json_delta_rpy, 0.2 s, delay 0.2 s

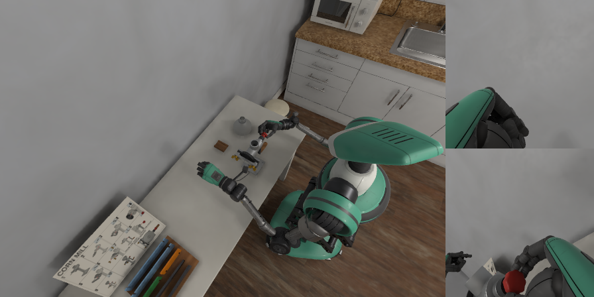R 474 -88 198, -5 100 6, 98 4 21, 25, tips 15 24 125, 24 65 126, 6 64 125, -10 43 56, -22 42 51. L 588 298 335, 85 -12 -52, -53 -15 -83, 0, tips 21 -44 80, 17 -48 124, 6 -44 75, -10 -40 66, -22 -39 59. Base. Camera 167 568 1257, 36 -36 -86, -80 -59 -9

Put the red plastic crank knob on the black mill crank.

{"right": {"position": {"x": -1.0, "y": -0.1, "z": -1.1}, "rotation": {"roll": -0.7, "pitch": 15.1, "yaw": 0.5}, "grip": 0.11}}
